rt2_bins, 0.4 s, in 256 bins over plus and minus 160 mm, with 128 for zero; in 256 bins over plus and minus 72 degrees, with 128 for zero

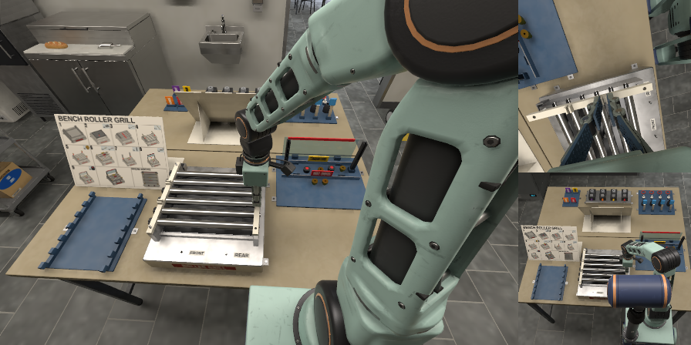R 345 163 180, 0 0 -100, -100 0 0, 13. Base. Head 3 50. Camera -3 139 715, 64 3 -76, 5 -100 0

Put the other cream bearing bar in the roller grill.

0 129 128 126 128 128 128 241 128 128 128 128 128
